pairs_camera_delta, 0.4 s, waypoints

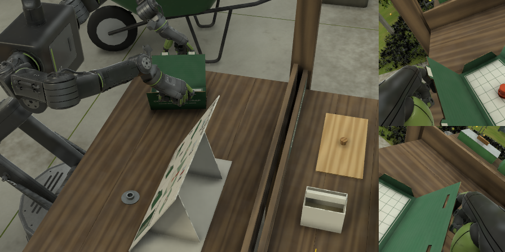R -44 -83 1864, 4 62 79, 100 -2 -4, 28, tips 16 17 106, 16 77 107, 6 44 75, -10 40 66, -21 39 60. L -41 -245 2065, 4 89 45, -100 3 3, 28, tips 16 -17 107, 16 -77 107, 6 -43 75, -10 -40 66, -21 -39 59. Base. Camera 1248, -4 -76 -65

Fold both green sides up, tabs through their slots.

R: position x=+0 y=-43 z=+39 rotation rx=+11.2 ry=-0.5 rz=-0.4 grip=-1 thumb thumb_x=+0 thumb_y=+0 thumb_z=+0 index index_x=+0 index_y=-1 index_z=+0 middle middle_x=+0 middle_y=+0 middle_z=+0 ring ring_x=+0 ring_y=+0 ring_z=+0 little little_x=+1 little_y=+0 little_z=+0 | L: position x=-1 y=+46 z=-45 rotation rx=-14.8 ry=+0.5 rz=+0.8 grip=-1 thumb thumb_x=+0 thumb_y=-1 thumb_z=-1 index index_x=+0 index_y=+1 index_z=+1 middle middle_x=+0 middle_y=+0 middle_z=+0 ring ring_x=+0 ring_y=+0 ring_z=+0 little little_x=+0 little_y=+0 little_z=+0 | base forward=+0 left=+0 turn_left=+0.0
